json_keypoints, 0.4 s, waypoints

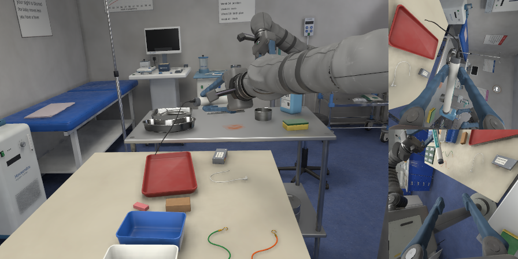R 494 -2 324, -39 66 -65, 68 -27 -68, 50. L 532 345 292, 86 -36 -36, 29 -24 93, 24. Camera 76 1056 492, 55 -77 -32, -82 -57 -5
{"right": {"points": [540.7, -80.2, 402.2, 470.6, 8.0, 348.0, 518.1, -11.0, 300.7]}, "left": {"points": [428.4, 388.1, 335.5, 538.0, 339.8, 312.3, 525.4, 350.3, 271.9]}}

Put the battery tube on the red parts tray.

{"right": {"points": [529.0, -102.4, 403.9, 458.3, -14.7, 349.9, 505.7, -33.5, 302.4]}, "left": {"points": [504.3, 380.0, 286.6, 609.5, 352.9, 234.5, 598.6, 353.0, 216.7]}}
